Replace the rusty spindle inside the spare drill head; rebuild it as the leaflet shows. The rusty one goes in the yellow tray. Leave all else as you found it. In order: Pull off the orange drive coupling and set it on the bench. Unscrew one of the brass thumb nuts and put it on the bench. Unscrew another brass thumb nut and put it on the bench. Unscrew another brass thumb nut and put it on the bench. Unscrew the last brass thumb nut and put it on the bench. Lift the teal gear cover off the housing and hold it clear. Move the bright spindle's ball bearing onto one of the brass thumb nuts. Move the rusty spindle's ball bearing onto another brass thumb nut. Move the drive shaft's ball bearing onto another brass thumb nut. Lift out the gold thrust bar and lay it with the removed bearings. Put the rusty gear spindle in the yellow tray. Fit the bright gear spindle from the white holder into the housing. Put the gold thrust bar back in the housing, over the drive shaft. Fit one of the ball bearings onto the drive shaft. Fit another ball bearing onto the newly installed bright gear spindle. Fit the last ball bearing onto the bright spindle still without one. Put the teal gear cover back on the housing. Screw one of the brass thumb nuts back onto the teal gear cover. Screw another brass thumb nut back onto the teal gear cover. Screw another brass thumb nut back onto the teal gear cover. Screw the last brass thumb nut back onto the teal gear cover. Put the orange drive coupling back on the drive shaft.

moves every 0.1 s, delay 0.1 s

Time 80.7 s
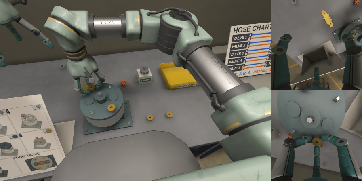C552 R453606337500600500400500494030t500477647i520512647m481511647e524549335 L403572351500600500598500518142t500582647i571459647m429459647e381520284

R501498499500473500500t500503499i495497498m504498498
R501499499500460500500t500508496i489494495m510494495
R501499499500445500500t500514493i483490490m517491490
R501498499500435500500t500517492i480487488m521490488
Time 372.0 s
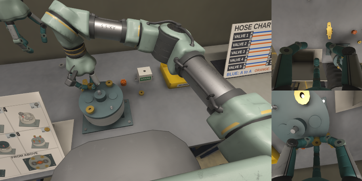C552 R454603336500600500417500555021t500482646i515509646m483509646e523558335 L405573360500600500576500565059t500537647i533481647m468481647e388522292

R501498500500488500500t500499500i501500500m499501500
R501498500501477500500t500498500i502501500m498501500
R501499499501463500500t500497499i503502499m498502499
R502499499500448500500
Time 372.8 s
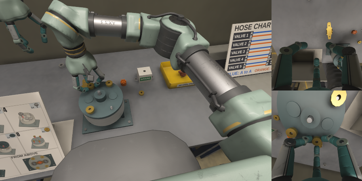C552 R454603336500600500403500477030t500477646i520511645m480512646e524551335 L405573360500600500576500565059t500537647i533481647m468481647e388522292

R501499499500428500500
R501499499500428500500
R501498499500428500500t500499500
R502498499500429500500
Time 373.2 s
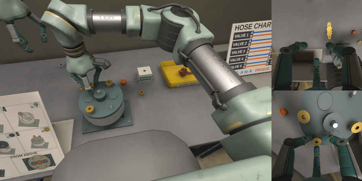C552 R453603337500600500449500414033t500475646i521512646m478512646e524545335 L405573360500600500576500565059t500537647i533481647m468481647e388521292

R502498499500429500500
R501498499500429500500
R501499499500429500500
R501499499501428500500e500494499
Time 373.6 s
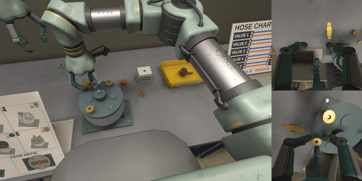C552 R454602337500600500524500403034t500475646i521512646m478512646e524541334 L405573360500600500576500565059t500537647i533481647m468481647e388521292

R502499499500428501500
R502498499500428501500
R502498499500429500500
R501498499501429500500
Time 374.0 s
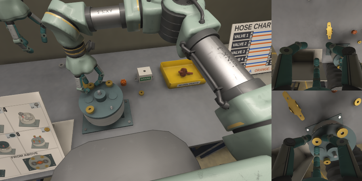C552 R454603336500600500586500449034t500475646i521512646m478512646e524539334 L405573360500600500576500565059t500537647i533481647m468481647e388522292

R501499499501429500500
R501498499500429500500
R501498499500428500500
R501498499500428500500
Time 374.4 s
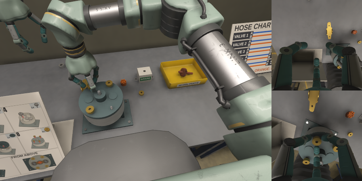C552 R454603337500600500597500525034t500475646i521512646m478512646e524535333 L405573360500600500576500565059t500537647i533481647m468481647e388522292

R501499499500428500500
R502499499500429500500
R502499499500429500500
R502498499500429500500
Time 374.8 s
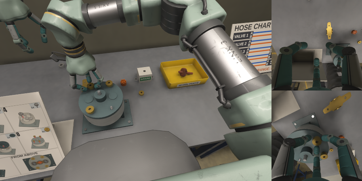C552 R453603336500600500550500587034t500475646i521512646m478512646e523533332 L405573360500600500576500565059t500537647i533481647m468481647e388522292

R501498499500440500500
R501498499500461500500
R501499499
hold
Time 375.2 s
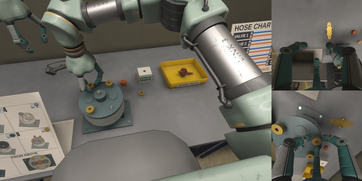C552 R453603337500600500491500600034t500475646i521512646m478512646e523531331 L405573360500600500576500565059t500537647i533481647m468481647e388522292

hold
hold
R502499499500501501500t500504500i497499500m503498500
R502499499500503501500i497498500m504498500
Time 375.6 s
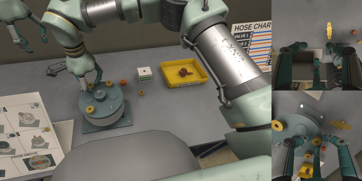C552 R453603336500600500489500599033t500476646i521512646m479512647e523531331 L405573360500600500576500565059t500537647i533481647m468481647e388522292

R502499499500508500500t500504500i496498500m504498500
R501499499500514500500t500504500i497498500m504498500
R501499499500527500500t500501500i499500500m501499500e499508502
R501499499500540500500t500504498i493497497m507496497
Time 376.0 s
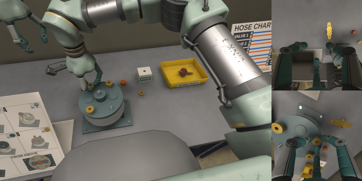C552 R453603336500600500502500600025t500480647i518510647m482511647e523532332 L405573360500600500576500565059t500537647i533481647m468481647e388522292

R502499499500555500500t500509495i487493493m513492492
R501499499500565500500t500507496i491495495m510492494
R501498498500571500500t500508497i489494495m511491494
R501498498500574500500t500510496i487493494m512490493
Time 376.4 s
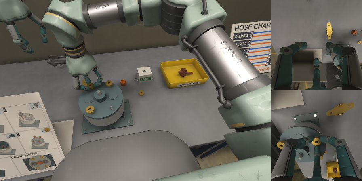C552 R454603336500600500563500578022t500481645i516509645m485511646e523534332 L405574360500600500576500565059t500537647i533481647m468481647e388522291

R501498498500575500500t500512495i485492492m515488491
R501498498500576500500t500514493i483490490m517487489
R501498498500576501500t500516492i481489488m519486487e500512503
R501498499500576500500i480488488m519485487
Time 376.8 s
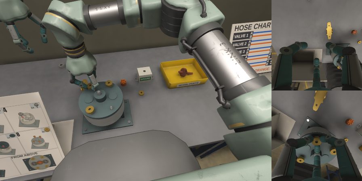C552 R454603336500600500600500506021t500481645i516509645m485510645e524536333 L405574360500600500576500565059t500537647i533481647m468481647e388522291

R501498499500575500500t500516492
R500498499500575500500
R500498499500575500500
R500498499500576500500e499515502
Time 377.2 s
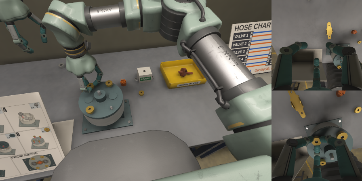C552 R454603336500600500572500430020t500481645i516509645m485510645e524539334 L405573360500600500576500565059t500537647i533481647m468481647e387522292

R501498499500576500500
R501498499500576500500
R501498499500575500500m518484487
R501498499500575500500
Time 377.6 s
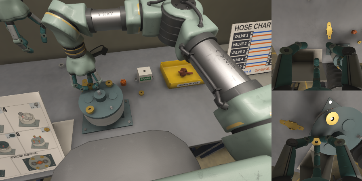C552 R454603336500600500497500400020t500481645i516509645m485510645e524544334 L405573360500600500576500565059t500537647i533481647m468481647e388522292

R501498499500575500500
R501498500500576500500e498518501
R501498500500576500500t500512495i487493493m511487492
R502498499500573500500t500513494i484493492m512485491
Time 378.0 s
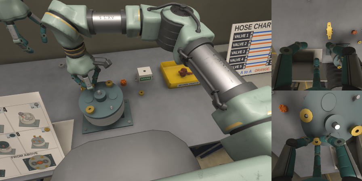C552 R453603337500600500424500435021t500481646i518506645m487512645e524549335 L405573360500600500576500565059t500537647i533481647m468481647e388522292

R502499498500490500500t500515493i480494490m511482490
R502499497500467500500i477497489m512486491
R501499498t500514493i478499490
Ri480497490m515487490
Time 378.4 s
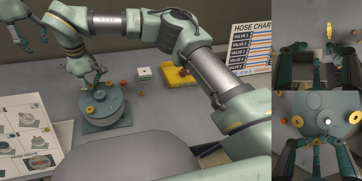C552 R454603336500600500425500434021t500481646i516508645m482506645e524548335 L405573360500600500576500565059t500537647i533481647m468481647e387522292

Ri482494490m518490490
Rt500511495i487495493m514493493
Rt500504498i496498498m505498498
Rt500499500i501500500m499500500
Rt500498500i501501500m498501500
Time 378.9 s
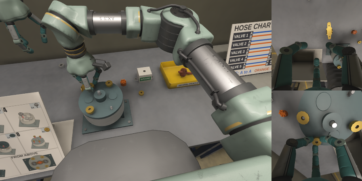C552 R453603336500600500430500429023t500480646i517509646m481506645e524548335 L405574360500600500576500565059t500537647i533481647m468481647e387522292

Rt500497500i502502500m497502500
Rt500496500i503502500m497502500
hold
Ri503502500m498503500
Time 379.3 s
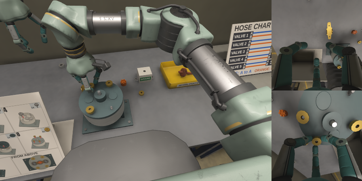C552 R453603336500600500430500429031t500476646i520511646m478507645e524548335 L405574360500600500576500565059t500537647i533481647m468481647e388522292

Rt500498501m499504501
R502497499i502502501m499504501
R501495499m500503501
R501486499t500499500
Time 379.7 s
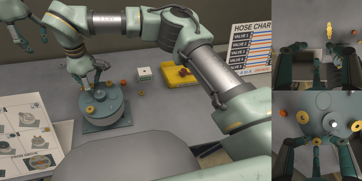C552 R453603336500600500430500429036t500474647i522513646m477512646e524548335 L405574360500600500576500565059t500537647i533481647m468481647e388522292

R503476500i501501500m500502500
R515467505
R531464511500498500500
R549472518500489500500
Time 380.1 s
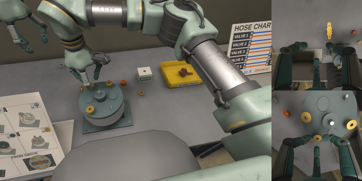C552 R457595338500600500430500429037t500473647i523513646m477513646e527542335 L405574360500600500576500565059t500537647i533481647m468481647e388522292

R561483523500478500500
R569494526500463500500
R571500527500453500500
R570509526500446500500
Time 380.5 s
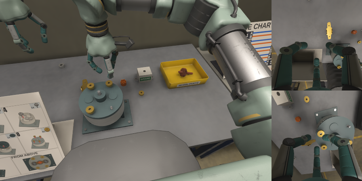C552 R477591346499600500457500410037t500473647i523513646m477514646e547537337 L405573360500600500576500565059t500537647i533481647m468481647e387522292

R567519525500443500500
R559534522500441500500
R551547519500441499500
R539560514500441499500
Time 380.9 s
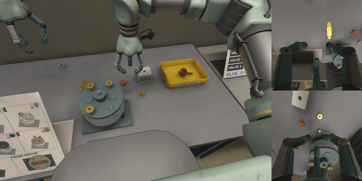C552 R496600354499600500519500402037t500473647i523513646m477514646e565540337 L405573360500600500576500565059t500537647i533481647m468481647e387522292

R528566510500442500500
R518569505500448500500
R511566503501457500500
R506556500501472500500
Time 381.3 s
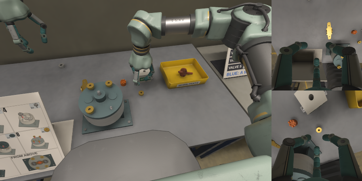C552 R503622357500600499571500429037t500473647i523513646m477514646e570550337 L405574360500600500576500565059t500537647i533481647m468481647e387522291

R503542499
R501526499
hold
hold
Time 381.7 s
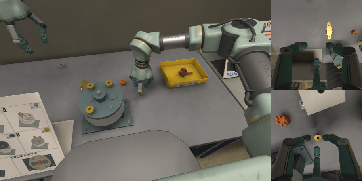C552 R504633357500600500579500439037t500473647i523513646m477514646e570557337 L405573360500600500576500565059t500537647i533481647m468481647e387522291

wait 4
R500498498
R499498498
hold
hold
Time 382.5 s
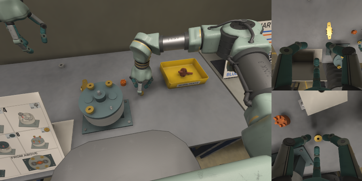C552 R504634357500600500579500439037t500473647i523513646m477514646e569557337 L405573360500600500576500565059t500537647i533481647m468481647e387522291

hold
hold
R503503497
R505508495
R505514494
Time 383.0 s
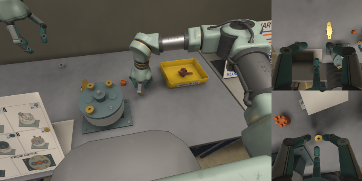C552 R504634356500600500579500439037t500473647i523513646m477514646e570557337 L405574360500600500576500565059t500537647i533481647m468481647e387522291

R504517495
R502518497
R501516499
R501511499
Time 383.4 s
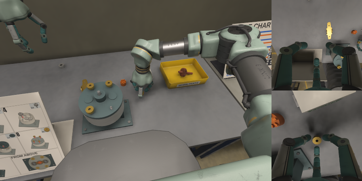C552 R505640355500600500579500439037t500473647i523513646m477514646e570561337 L405573360500600500576500565059t500537647i533481647m468481647e387522291

hold
hold
hold
hold
Rt500505500i496498500m503498500
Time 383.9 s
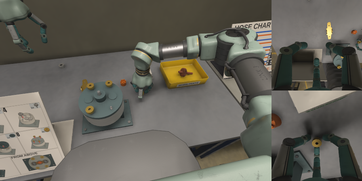C552 R505642355500600500579500439037t500473647i523513646m477514646e570562337 L405573360500600500576500565059t500537647i533481647m468481647e387522292

hold
Rt500505500i496498500m503498500
Rt500505500i496497500m503498500
Rt500504500i496497500m503498500
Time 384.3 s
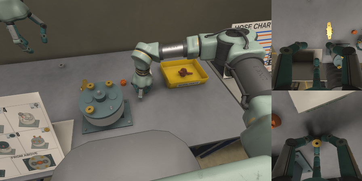C552 R505642355500600500579500439027t500480647i519511647m481511646e570562337 L405573360500600500576500565059t500537647i533481647m468481647e387522291

Ri496498500m503498500
Ri499499499m501499499
Rt500507497i492495496m507496497
R500499499t500513494i485491492m514492493
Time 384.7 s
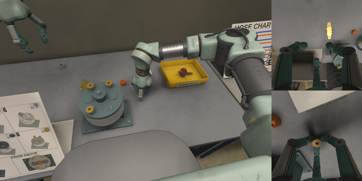C552 R505642355500600500579500439023t500481647i517510646m482510646e570562337 L405573360500600500576500565059t500537647i533481647m468481647e387522291

Rt500515492i481489489m518489490
R500496499
R500491499m517491490
R501483499t500513494
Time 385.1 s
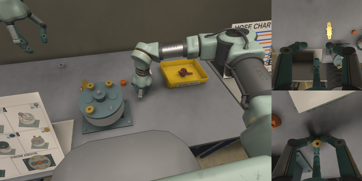C552 R505641355500600500579500439021t500483646i516510646m483509646e570562337 L405574360500600500576500565059t500537647i533481647m468481647e387522291

R501473499
R500461498500493500500
R499450498500480500500
R498442496500463500500
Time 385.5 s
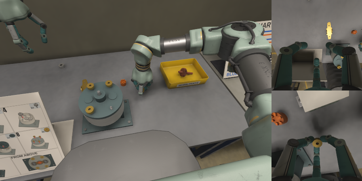C552 R505631355500600500583500444021t500483646i516510646m483509645e571555337 L405573360500600500576500565059t500537647i533481647m468481647e387522291

R497439493500447500500e499456497
R495438490500436500500e496457496
R493439486500430500500e495455494
R489441481500428500500e491456493
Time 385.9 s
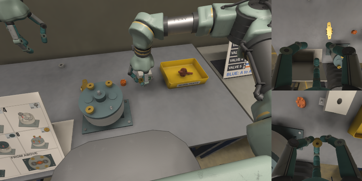C552 R503612353500600500600500504021t500483646i516510646m483509645e571540335 L405573360500600500576500565059t500537647i533481647m468481647e387522291

R485444476500427500500m517492491
R480451468500427500500
R476459462500427500500
R472469456500427500500
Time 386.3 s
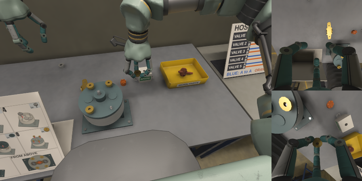C552 R497595344500600500566500575021t500483646i517509646m484510645e566526333 L405573360500600500576500565059t500537647i533481647m468481647e387522292

R469480452500427500500
R468489449500428500500
R467495448500428500500
R467500448500428500500
